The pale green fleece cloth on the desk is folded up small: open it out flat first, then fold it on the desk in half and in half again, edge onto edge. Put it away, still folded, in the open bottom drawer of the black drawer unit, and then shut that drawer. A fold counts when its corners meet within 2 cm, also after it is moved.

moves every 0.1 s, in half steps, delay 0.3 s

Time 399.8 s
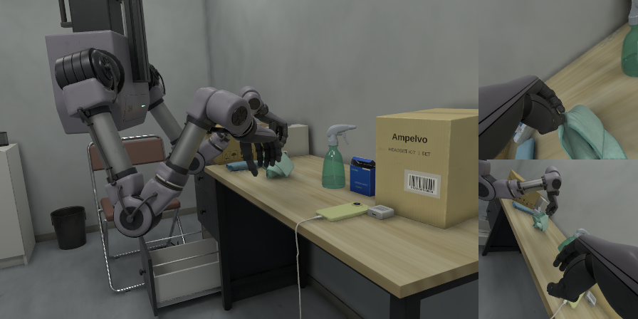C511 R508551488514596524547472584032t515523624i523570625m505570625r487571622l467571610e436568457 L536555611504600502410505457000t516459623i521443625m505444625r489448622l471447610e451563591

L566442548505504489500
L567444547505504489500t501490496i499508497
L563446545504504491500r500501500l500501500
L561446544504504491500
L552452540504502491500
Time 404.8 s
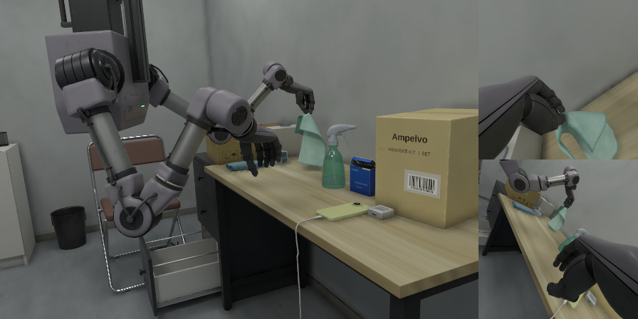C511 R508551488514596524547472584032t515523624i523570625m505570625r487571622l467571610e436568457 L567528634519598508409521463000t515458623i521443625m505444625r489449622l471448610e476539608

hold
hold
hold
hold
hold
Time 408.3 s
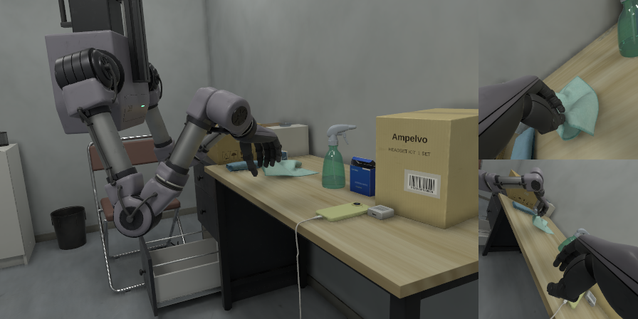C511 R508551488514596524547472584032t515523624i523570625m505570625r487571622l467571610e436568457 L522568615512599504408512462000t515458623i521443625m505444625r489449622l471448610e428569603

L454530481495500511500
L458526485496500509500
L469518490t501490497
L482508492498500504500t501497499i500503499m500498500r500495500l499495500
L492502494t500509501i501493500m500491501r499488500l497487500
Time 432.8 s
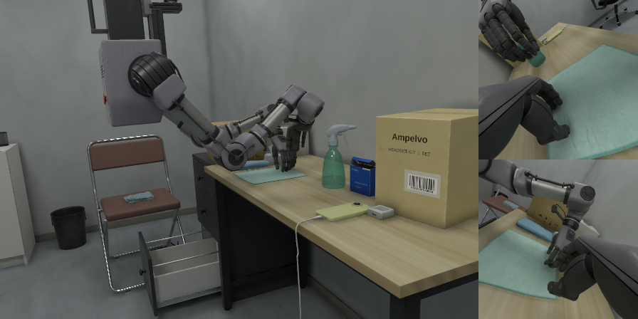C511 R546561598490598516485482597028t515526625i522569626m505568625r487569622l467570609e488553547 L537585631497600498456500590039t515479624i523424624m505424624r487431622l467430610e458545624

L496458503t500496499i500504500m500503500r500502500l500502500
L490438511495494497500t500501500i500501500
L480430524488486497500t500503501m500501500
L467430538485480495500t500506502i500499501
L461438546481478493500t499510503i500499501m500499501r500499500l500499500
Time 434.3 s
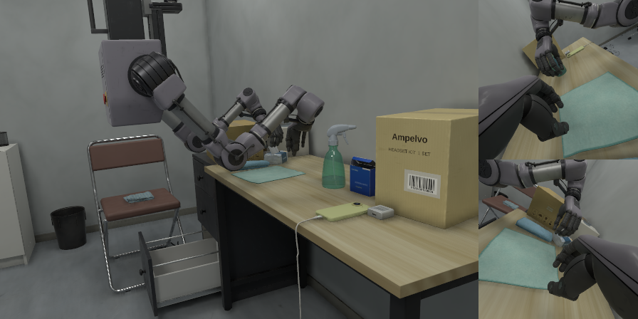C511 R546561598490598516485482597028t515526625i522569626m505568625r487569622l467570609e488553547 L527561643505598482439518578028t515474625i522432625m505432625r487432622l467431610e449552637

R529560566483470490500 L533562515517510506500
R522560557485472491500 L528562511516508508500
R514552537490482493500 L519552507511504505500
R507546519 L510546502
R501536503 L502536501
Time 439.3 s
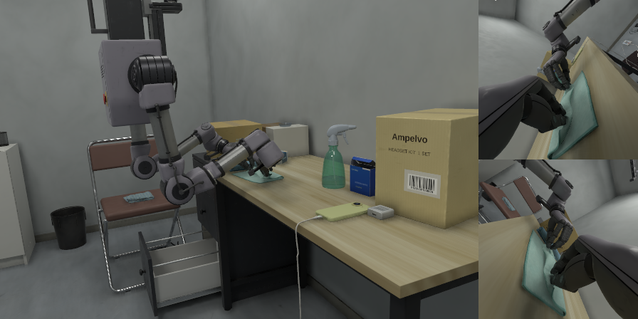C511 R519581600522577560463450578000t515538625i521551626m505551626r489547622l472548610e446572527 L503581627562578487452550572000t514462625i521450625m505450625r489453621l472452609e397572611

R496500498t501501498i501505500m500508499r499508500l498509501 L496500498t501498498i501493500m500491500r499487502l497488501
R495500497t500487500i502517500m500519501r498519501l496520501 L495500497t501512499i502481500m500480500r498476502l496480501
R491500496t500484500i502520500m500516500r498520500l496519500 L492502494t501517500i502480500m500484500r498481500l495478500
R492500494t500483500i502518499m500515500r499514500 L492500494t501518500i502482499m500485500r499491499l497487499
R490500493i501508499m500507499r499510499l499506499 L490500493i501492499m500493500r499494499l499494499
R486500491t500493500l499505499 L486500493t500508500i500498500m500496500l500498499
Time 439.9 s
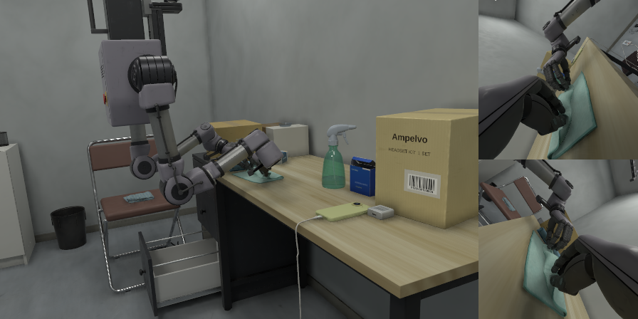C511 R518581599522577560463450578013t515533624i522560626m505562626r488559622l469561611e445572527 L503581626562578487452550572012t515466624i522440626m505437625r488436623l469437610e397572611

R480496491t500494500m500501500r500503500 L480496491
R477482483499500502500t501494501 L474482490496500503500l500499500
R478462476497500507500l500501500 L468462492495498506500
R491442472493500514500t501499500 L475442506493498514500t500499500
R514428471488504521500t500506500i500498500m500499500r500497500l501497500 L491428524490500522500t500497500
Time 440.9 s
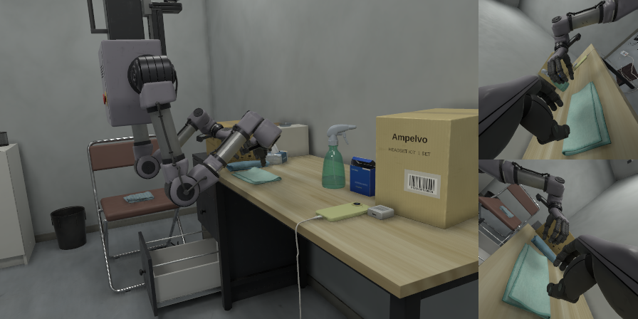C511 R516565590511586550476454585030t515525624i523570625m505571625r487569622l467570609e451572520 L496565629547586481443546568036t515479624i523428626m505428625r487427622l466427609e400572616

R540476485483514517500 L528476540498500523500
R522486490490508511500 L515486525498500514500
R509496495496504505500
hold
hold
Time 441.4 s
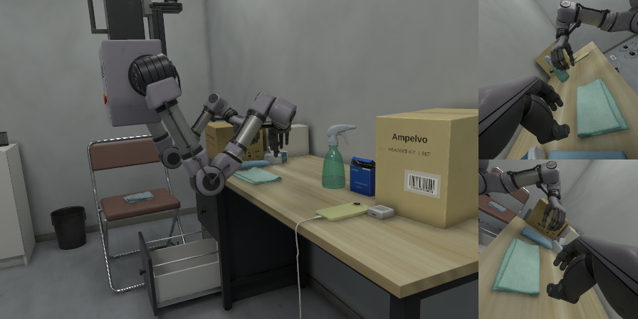C511 R528557585500595532497468595036t515522624i523572625m505572625r487573622l466573609e470567523 L504558642523595479433531567036t515479624i523428626m505428625r487427622l466427609e420568639

hold
hold
hold
R498500499 L501500498
hold
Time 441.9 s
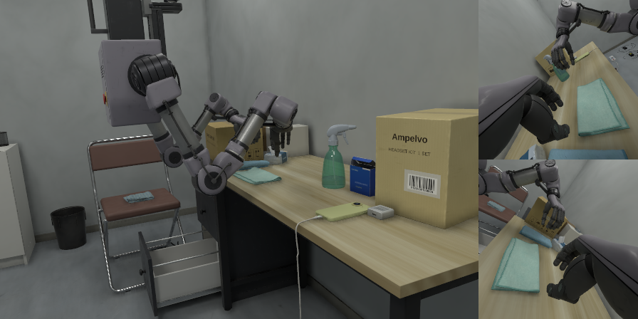C511 R529557584500595531498469595036t515522624i523572625m505572625r487573622l466573609e472566524 L504557642522595478432531567036t515479624i523428626m505428625r487427622l466427609e422567641

hold
hold
hold
B498500496
B493500488
B487500475
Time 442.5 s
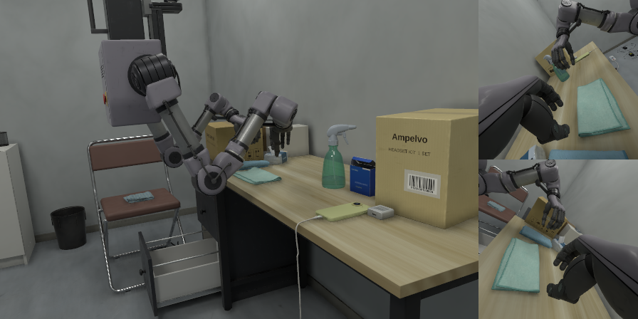C511 R529557584500595531498469595036t515522624i523572625m505572625r487573622l466573609e471566523 L504557642522595478432531567036t515479624i523428626m505428625r487427622l466427609e422567640

B480500463
L497502496 B474501451
B468502441
B464503433
B460503427
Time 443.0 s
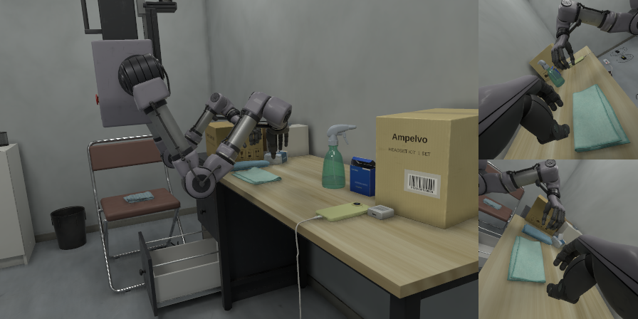C511 R524557572502595531506469595036t515522624i523572625m505572625r487573622l466573609e464566518 L504557632521595477438531572036t515479624i523428626m505428625r487427622l466427609e422567637

B459503423
B458503421
B458503421
B460503425
B462503428
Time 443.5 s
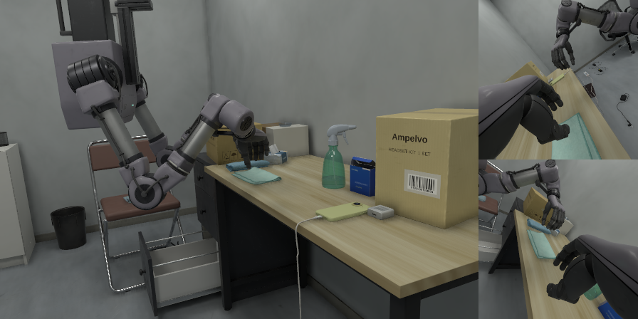C511 R501557536510595530530469590036t515522624i523572625m505572625r487573622l466573609e431566500 L498557599514595472459531586036t515479624i523428626m505428625r487427622l466427609e420567626

B465502435
B470502444
B476501454
B481501464
B487500476
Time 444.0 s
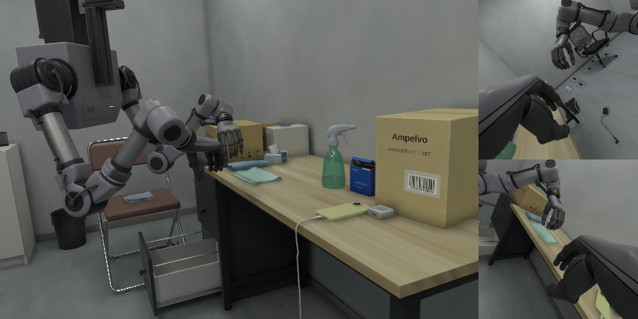C511 R470557508518595526553469579036t515522624i523572625m505572625r487573622l466573609e391566491 L482558569506595470483531594036t515479624i523428626m505428625r487427622l466427609e415567615

B494500489
hold
hold
hold
hold
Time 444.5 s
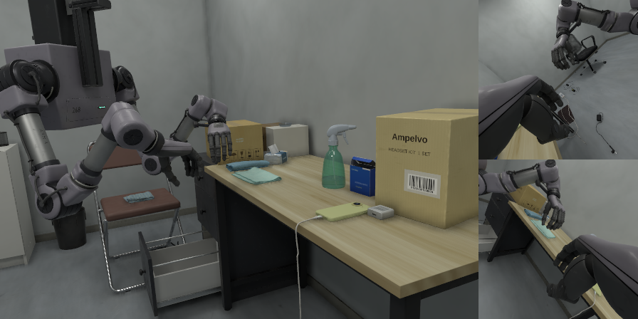C511 R456557499520595524560469574036t515522624i523572625m505572625r487573622l466573609e374566490 L475558559503595469492531595036t515479624i523428626m505428625r487427622l466427609e412567611

hold
hold
hold
L511502523502496501500i500501500r500502500l500501500
L523504546504492502500t501496500i500504499m500501500
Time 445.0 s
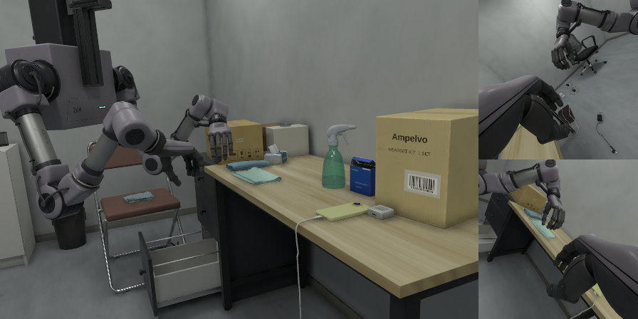C511 R457557499520595524560469574036t515522624i523572625m505572625r487573622l466573609e374566490 L476557559503595469492531595036t515479624i523428626m505428625r487427622l466427609e412567611

L535506572505486503500t500499500i500501500
L543506588508484502500t500497500i500502500l500501500
L547508597508482502500t500501500i500499500m500501500
L548508595507482503500
L546510594507482503500i500499500
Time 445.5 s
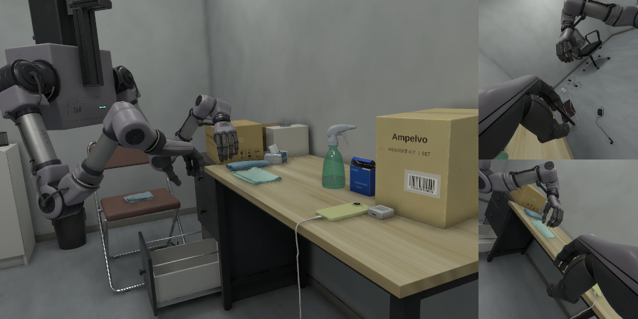C511 R457557499520595524560469574036t515522624i523572625m505572625r487573622l466573609e374566490 L481558570504596472484528595033t515477624i523430625m505428625r487429622l467428609e415565624

L548508595508482502500
L548508595508482502500
L548508595508482502500
L546508594508482502500
L546508594508482502500
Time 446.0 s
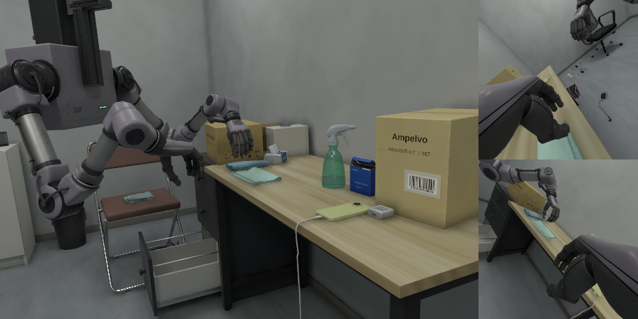C511 R457557500520595524560469574036t515522624i523572625m505572625r487573622l466573609e374566490 L494560597505598480468520593033t515477624i523429625m505429625r487429622l467428609e418553656

L548510595508480502500
L547508593508482502500
L537506577505486503500
L530504558505488503500
L517502530
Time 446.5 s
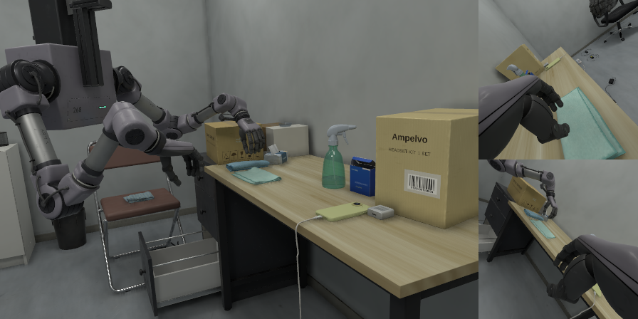C511 R457557500520595524560469574036t515522624i523572625m505572625r487573622l466573609e374566490 L506563622506599488453513587033t515477624i523429625m505429625r487429622l467428609e419540672

hold
L498502499501500498500
L498502499
hold
hold
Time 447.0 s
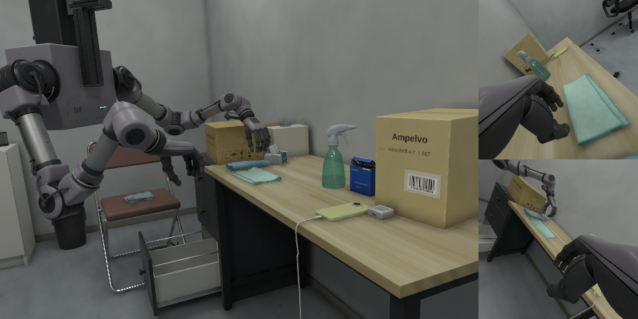C511 R457557499520595524560469574036t515522624i523572625m505572625r487573622l466573609e374566490 L512563633505599491447510584033t515477624i523429625m505429625r487429622l467428609e421535675

hold
hold
L500498500
hold
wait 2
L492516494502504501500
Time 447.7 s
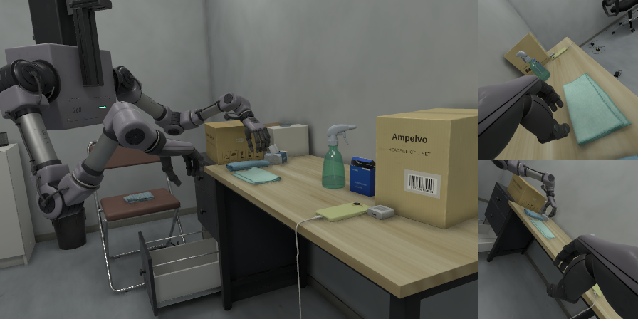C511 R457557500520595524560469574036t515522624i523572625m505572625r487573622l466573609e374566490 L511564633506599491447511584033t515477624i523429625m505429625r487429622l467428609e421535675

L483534485505510503500
L472554476506514505500
L466564473508518506500
L474558479507514503500
L485546489
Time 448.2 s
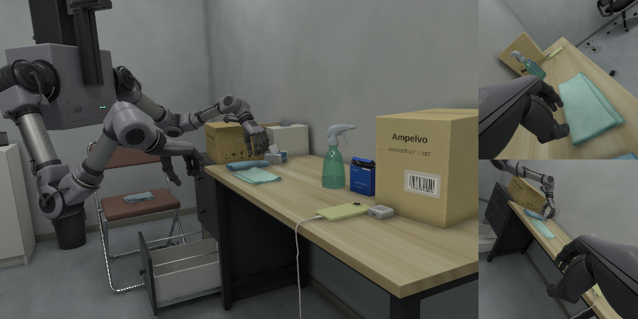C511 R457557500520595524560469574036t515522624i523572625m505572625r487573622l466573609e374566490 L509568631504600493451508587033t515477624i523429625m505429625r487429622l467428609e420537674

L495536497
L498532499
L500528500
L501522498t500499500i500502500m500501500r500503500l500502500
L501512498t500496500i500505500m500505500r501506500l501505500
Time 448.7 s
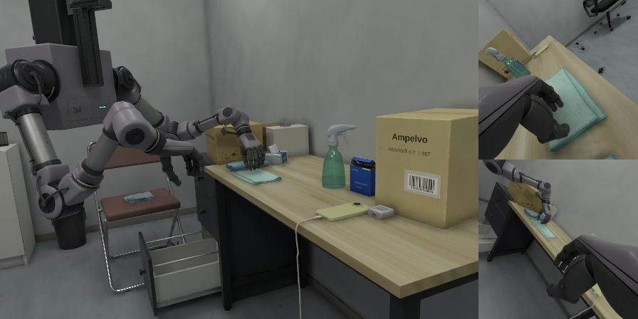C511 R457557500520595524560469574036t515522624i523572625m505572625r487573622l466573609e374566490 L504581627502600497458504590033t515477624i523429625m505429625r487429622l467428609e417545667

L502506496i500505500
L501506494i499506500m500504500r501506499l501505500
L502506492t500496500i499506500m500505500r501506499l501505500
L502506492t500496500i499506500r501506500l501505500
L502506492t500495500i499506499m500504500l501505500
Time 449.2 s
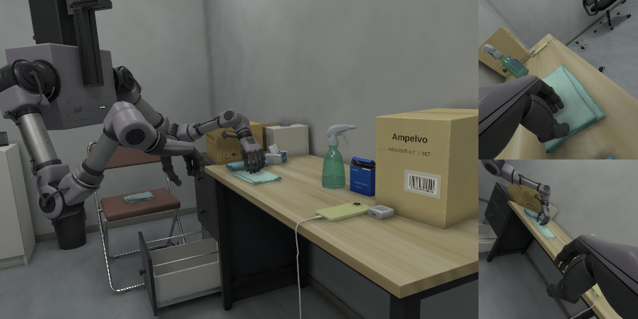C511 R457557500520595524560469574036t515522624i523572625m505572625r487573622l466573609e374566490 L505584627502600497457503590028t515476624i522433626m505433625r488434622l468433609e417548665

L502506492t500495500i499506499m500504500r500505500l501505500
L501506494t500494500i499506500m500504501r500506500l501505500
L501506494t501494500m500504501l501505500
L501506494t501494500i500505500m500504500r500505500l501505500
Lt501493500i499506500m500505500r501506500l501505500
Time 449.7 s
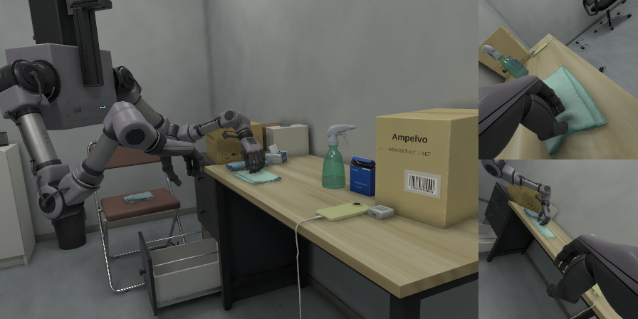C511 R457557500520595524560469574036t515522624i523572625m505572625r487573622l466573609e374566490 L506584625502600497457503590017t514473625i521441625m505440625r488442622l469440609e418549663

Lt500493500i499506500m500505500l501505500
Lt500497499i499507498m500505500r500505500l501506500
Lm500506500
Lm500506500
Lt501495499i500502499m500502499
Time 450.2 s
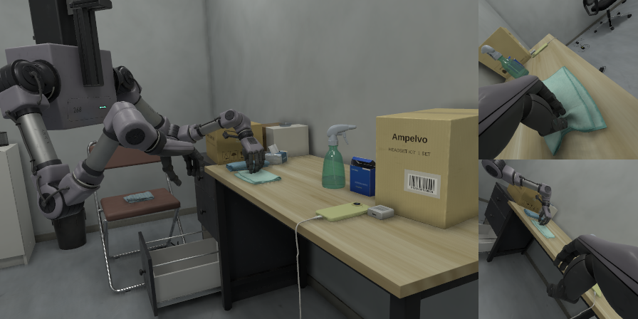C511 R457557500520595524560469574036t515522624i523572625m505572625r487573622l466573609e374566490 L506584624502600497457503590006t515468626i521448626m505446626r489450622l471448610e419549662

Lt501489498i500503499m500501498
Lt502483496i500506498m500502498
L498504499t502481494i499508497m500504497
L499486493503500504500
L502464486508500506500i499509497
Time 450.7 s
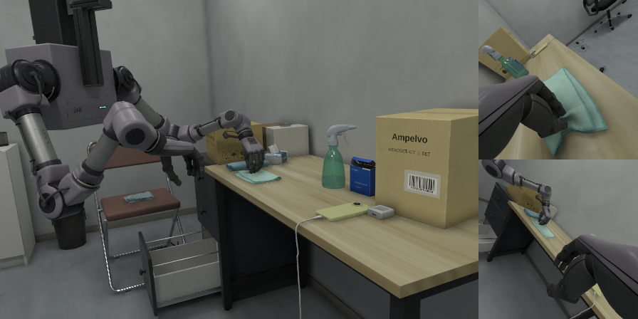C511 R457557500520595524560469574036t515522624i523572625m505572625r487573622l466573609e374566490 L506584624502600497458504590005t515468625i521449625m505448626r489453622l472451609e419549662

L513446473518500508500
L520438461528500511500
L524448454533500515500
L523462451534500516500t502484495
L521478450536500517500
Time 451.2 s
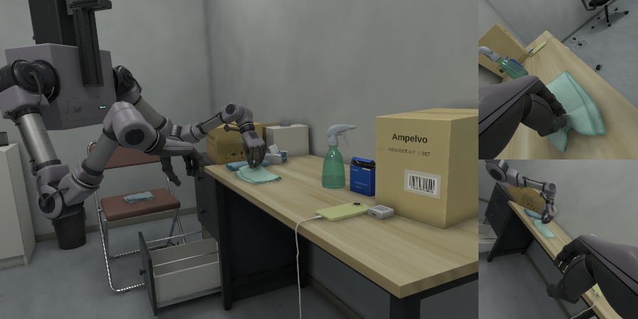C511 R457557500520595524560469574036t515522624i523572625m505572625r487573622l466573609e374566490 L507576621497600506458493590002t515465624i521450626m505448625r489453622l472451609e423550656

L521490450536500517500
L521504450536500517500m500506498
L520518452536502517500
L518534457533502515500
L514544465526502510500
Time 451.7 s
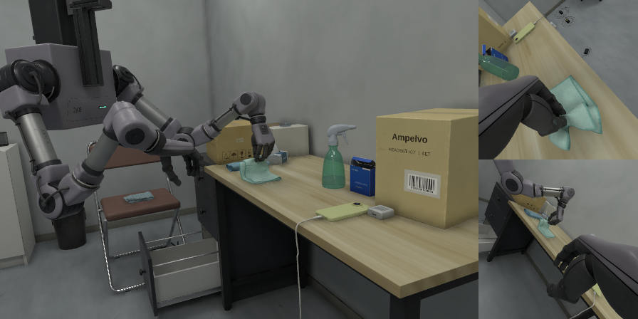C511 R457557499520595524560469574036t515522624i523572625m505572625r487573622l466573609e374566490 L513569609482592535461461583001t515465624i521450626m505448625r489453622l472451609e441548622

L507542479517502506500t502483495i499509497
L505534489510500502500
L502520496504500500500
hold
hold
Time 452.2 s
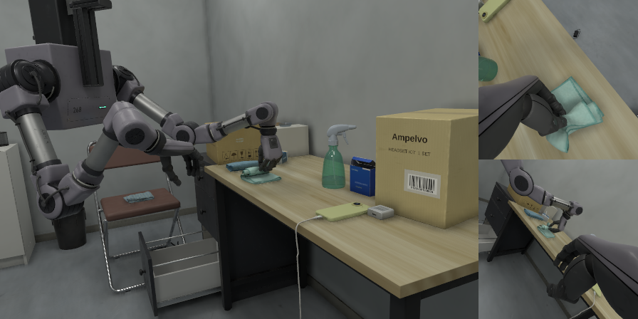C511 R457557499520595524560469574036t515522624i523572625m505572625r487573622l466573609e374566490 L516578601473579555467439572001t515465625i521450626m505449626r489453622l472451609e446540601

Li499510496
hold
hold
L502494496
L503486493m500506497
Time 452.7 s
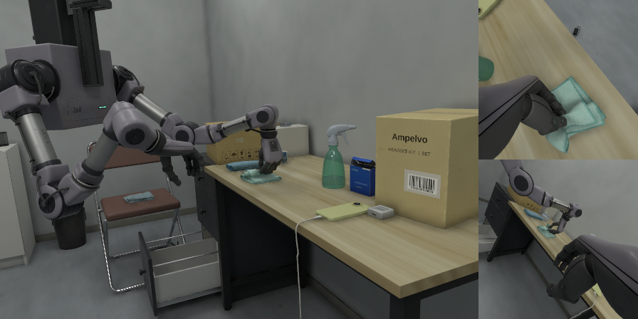C511 R457557500520595524560469574036t515522624i523572625m505572625r487573622l466573609e374566490 L516579601474579556467438571001t515465625i521450626m505448626r489453622l472451609e446540600

L507488490
L506496487
L506504487
L503512488
L503510493
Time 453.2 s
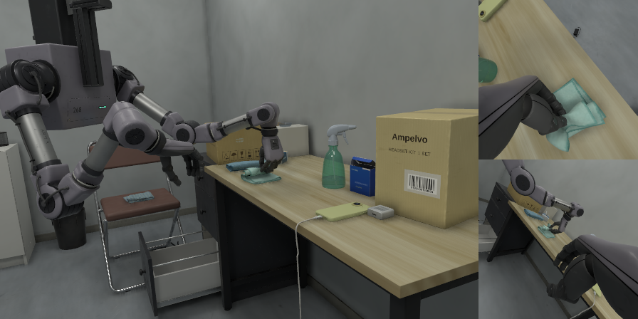C511 R457557499520595524560469574036t515522624i523572625m505572625r487573622l466573609e374566490 L517577600474579556467438571001t515465625i521450626m505448626r489453622l472451609e447539599

hold
hold
hold
hold
Lt501488496i500505498m500502499r500496500l499497500
Lt500499498i501493500m500492499r499489500l498490501
